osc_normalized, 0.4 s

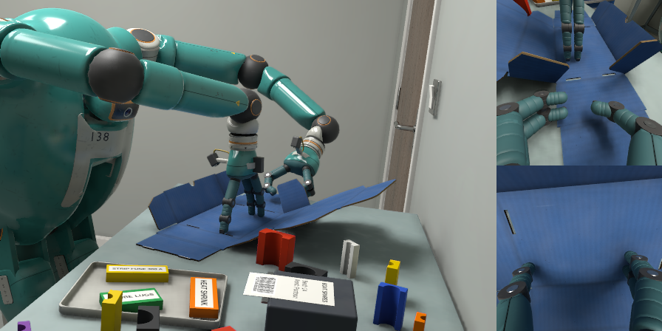R 486 5 16, 7 1 -100, 1 100 1, 126, tips 0 -76 145, 12 74 146, -12 74 146. L 491 193 25, -15 -75 -64, -98 20 0, 30, tips 0 24 129, 12 -23 130, -12 -22 130. Base. Camera 1015 -1120 393, -41 89 -21, 89 44 9

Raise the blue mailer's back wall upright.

[0.000, 0.000, 0.000, 0.000, 0.000, 0.000, -0.86, 0.000, 0.000, 0.000, 0.000, 0.000, 0.000, 0.000, 0.000, 0.000, -0.003, 0.000, -0.001, -0.002, 0.002, 0.004, -0.25, 0.000, 0.221, 0.073, 0.000, -0.225, 0.082, 0.000, -0.222, 0.083, 0.000, 0.000, 0.000]
